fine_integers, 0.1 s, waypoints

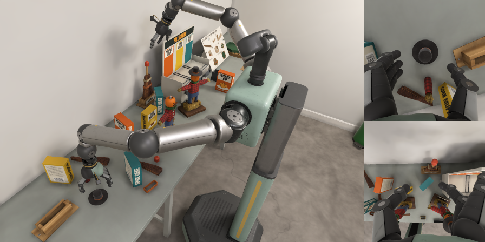R 714 -224 484, 42 3 -91, 4 -100 -2, 62, tips 0 -41 145, 23 102 129, 0 39 147, -23 102 129. L 547 538 99, -1 0 -100, 54 84 -1, 98, tips 0 60 146, 23 -56 147, 0 -55 147, -23 -56 147. Base. Camera -85 1009 1095, 33 -70 -63, -88 -47 6
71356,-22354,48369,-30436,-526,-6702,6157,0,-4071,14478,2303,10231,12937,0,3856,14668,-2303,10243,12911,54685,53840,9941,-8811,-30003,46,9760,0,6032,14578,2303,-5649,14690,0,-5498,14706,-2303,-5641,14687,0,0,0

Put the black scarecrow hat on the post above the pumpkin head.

71388,-22316,48358,-30473,-482,-6502,6293,0,-4167,14499,2303,10222,12946,0,3892,14671,-2303,10131,12974,54608,53874,9823,-8683,-30041,32,7178,0,4916,14478,2303,-3894,14685,0,-3760,14702,-2303,-3880,14684,-7,4,-2
